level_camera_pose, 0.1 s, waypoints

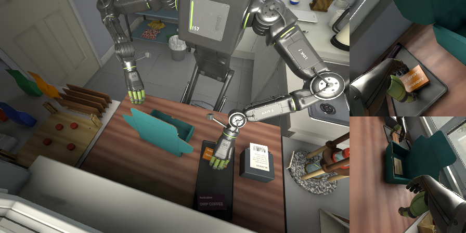R -191 636 546, -15 98 -9, 46 -1 -89, 58, tips 15 10 125, 21 83 125, 4 83 125, -12 84 122, -28 86 110. L 183 749 272, 0 100 1, 43 0 90, 70, tips 15 -5 125, 21 -90 125, 4 -89 125, -12 -90 122, -27 -91 109. Base. Camera 770, -1 83 55, 100 1 0
R452659387485598491546499411058t500500500i500500500m500500500r500500500l500500500 L546687318500600501543500590070t500500500i500500500m500500500r500500500l500500500 B500500500

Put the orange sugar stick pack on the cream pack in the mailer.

R452659387484598491547499412058t501500500 L546687318500600500543500590064t500497500i500505500m500505500r500505500l500505500 B499499500
